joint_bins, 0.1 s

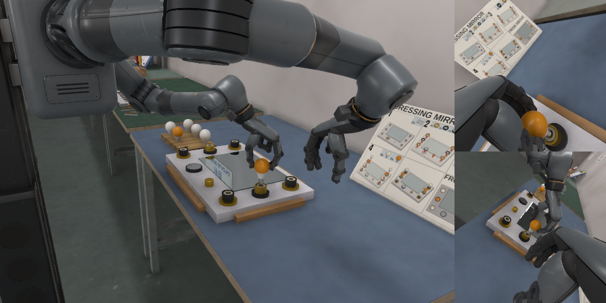R joints 47 89 -56 96 131 -70 -81, 498 -362 211, -1 0 -100, 2 100 0, 51, tips 16 13 124, 27 81 125, 6 80 125, -13 40 67. L joints 37 15 -62 100 14 -76 52, 501 -113 126, -5 0 -100, -91 42 4, 36, tips 16 -19 124, 26 -72 125, 6 -71 125, -13 -42 57. Torso joints 739. Base. Camera 19 -869 507, 41 84 -36, 90 -44 1

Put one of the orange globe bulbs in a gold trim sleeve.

128 128 128 128 128 128 128 136 128 128 128 128 128 128 128 128 128 128 128 128 127 128 127 126 127 130 128 58 128 128 128 128 128 128 128 128 128 128 128 128 128 128 128 128
